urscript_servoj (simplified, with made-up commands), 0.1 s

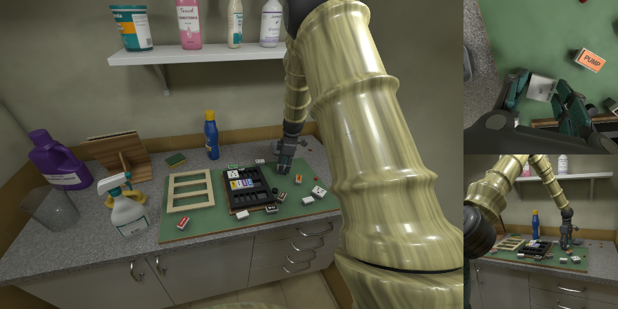R joints 132 4 -23 101 26 -36 76, 725 -447 61, -1 1 -100, -90 44 1, 54. Torso joints 667. Base. Head -15 38. Camera 135 -24 658, 76 -21 -61, -27 -96 0
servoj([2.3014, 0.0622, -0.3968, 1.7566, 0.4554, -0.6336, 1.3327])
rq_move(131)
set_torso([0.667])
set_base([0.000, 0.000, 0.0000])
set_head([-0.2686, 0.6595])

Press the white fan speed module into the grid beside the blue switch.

servoj([2.3012, 0.0635, -0.3957, 1.7572, 0.4559, -0.6293, 1.3311])
rq_move(177)
